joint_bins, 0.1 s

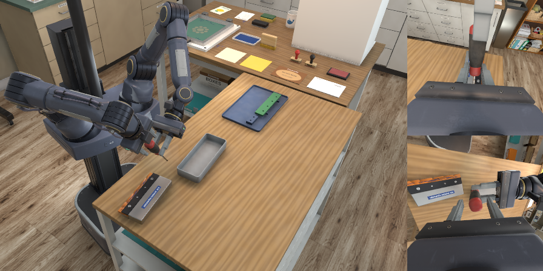R joints 15 38 40 69 -12 86 4, 514 -111 229, -16 48 -86, -27 82 50, 55. L joints -15 35 2 105 72 31 59, 503 -73 164, 28 -82 -49, -95 -32 -1, 26. Torso joints 508. Camera 1221 -571 996, -53 53 -66, 71 71 1

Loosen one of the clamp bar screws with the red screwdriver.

128 130 127 134 127 121 128 127 128 128 128 128 128 128 128 3 128
